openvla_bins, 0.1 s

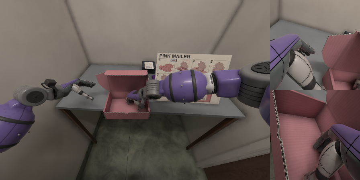R -10 99 561, 0 72 70, -75 -46 47, 62, tips 14 6 124, 21 83 125, 4 83 125, -13 85 122. L -235 1 494, 74 33 59, 25 68 -69, 96, tips 15 12 123, 21 -101 126, 4 -106 125, -13 -107 121. Base. Head 4 44. Camera 476, 0 -72 -69

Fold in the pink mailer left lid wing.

128 128 128 128 128 128 126 128 128 128 128 128 128 128 128 128 128 128 128 125 126 131 126 142 135 255 128 128 128 128 128 128 128 128 128 128 128 128 128 128 128 128 128
